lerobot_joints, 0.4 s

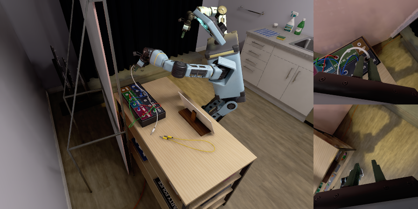R joints 15 131 20 111 -57 71 -150, 443 -370 360, 25 0 -97, 1 -100 1, 33. L joints 126 34 -97 69 78 -66 39, 727 274 280, 58 2 -82, 3 -100 -1, 13. Torso joints 443. Base. Camera 180 1536 1086, 21 -72 -66, -96 -27 0
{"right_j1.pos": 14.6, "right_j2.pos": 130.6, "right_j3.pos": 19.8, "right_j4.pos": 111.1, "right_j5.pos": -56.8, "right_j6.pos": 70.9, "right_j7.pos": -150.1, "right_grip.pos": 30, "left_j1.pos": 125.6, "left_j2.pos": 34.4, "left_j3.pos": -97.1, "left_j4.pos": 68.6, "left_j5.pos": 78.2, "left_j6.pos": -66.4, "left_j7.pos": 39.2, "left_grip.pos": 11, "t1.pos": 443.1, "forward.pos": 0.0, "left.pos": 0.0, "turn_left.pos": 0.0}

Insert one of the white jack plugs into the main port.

{"right_j1.pos": 14.7, "right_j2.pos": 130.6, "right_j3.pos": 19.8, "right_j4.pos": 111.1, "right_j5.pos": -56.8, "right_j6.pos": 71.0, "right_j7.pos": -150.1, "right_grip.pos": 30, "left_j1.pos": 116.5, "left_j2.pos": 27.5, "left_j3.pos": -97.7, "left_j4.pos": 57.4, "left_j5.pos": 76.5, "left_j6.pos": -56.7, "left_j7.pos": 34.2, "left_grip.pos": 0, "t1.pos": 442.5, "forward.pos": -0.1, "left.pos": 0.0, "turn_left.pos": 0.0}
